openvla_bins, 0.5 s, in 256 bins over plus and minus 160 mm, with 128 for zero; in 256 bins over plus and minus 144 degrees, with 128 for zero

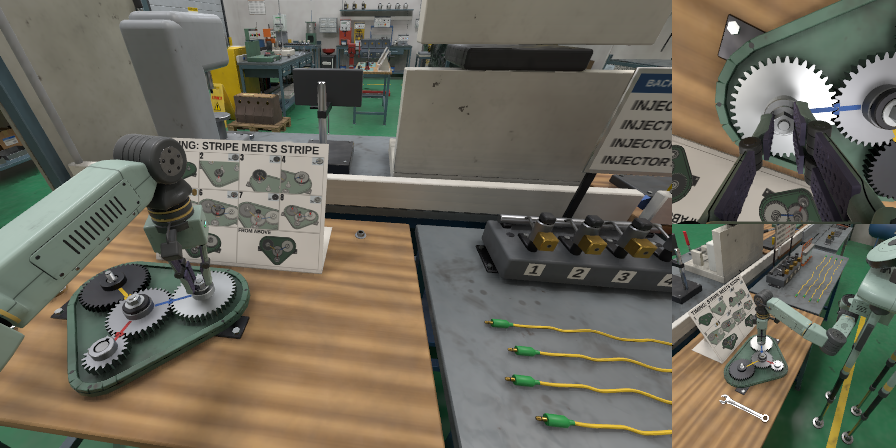R -271 106 558, 0 82 57, -95 17 -25, 19. Base. Camera 484, 0 -82 -57

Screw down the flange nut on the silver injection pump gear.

128 128 128 128 128 128 71 128 128 128
